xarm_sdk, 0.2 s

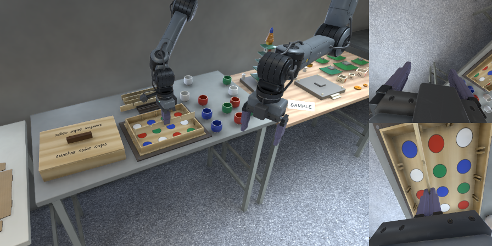R 360 -227 78, 0 0 -100, -42 -91 0, 3. L 415 207 268, 0 0 -100, 0 -100 0, 94. Base. Camera 1028 412 770, -62 -50 -61, -62 78 0
right.set_servo_cartesian([360.3, -227.2, 78.3, 179.7, -0.1, -24.9])
right.set_gripper_position(29)
left.set_servo_cartesian([414.6, 206.6, 267.8, -180.0, 0.0, 0.0])
left.set_gripper_position(850)
base.move(0.0, 0.0, 0.0)

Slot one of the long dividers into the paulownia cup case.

right.set_servo_cartesian([361.2, -227.8, 73.8, 179.7, -0.1, -24.9])
right.set_gripper_position(3)
left.set_servo_cartesian([414.6, 206.7, 267.9, -180.0, 0.0, 0.0])
